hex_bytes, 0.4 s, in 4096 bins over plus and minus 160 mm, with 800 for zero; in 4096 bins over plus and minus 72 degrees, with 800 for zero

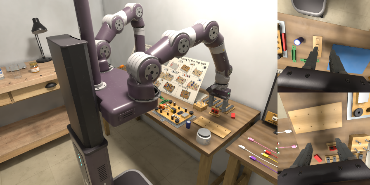R 416 580 874, -1 100 -1, -64 0 76, 67. L -5 571 1160, -1 100 -2, -60 1 80, 35. Base. Camera 678, -2 47 88, 100 5 0

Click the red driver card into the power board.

5CB92B90C80B8047E249F7FE7FE804800800800A16800800800
